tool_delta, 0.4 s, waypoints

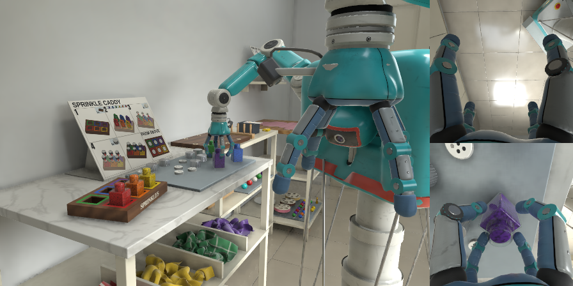R 18 272 1231, 1 100 0, 24 -1 -97, 55, tips 0 -34 123, 34 0 123, 0 34 123, -34 0 123. L 135 95 322, 0 100 0, -27 0 96, 126, tips 0 73 123, 73 0 123, 0 -73 123, -73 0 123. Base. Camera 335, 0 18 98, 100 -1 0

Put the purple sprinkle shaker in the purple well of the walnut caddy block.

R500499503500500500496t500504500i496500500m500496500r504500500 L500500499 B500500500
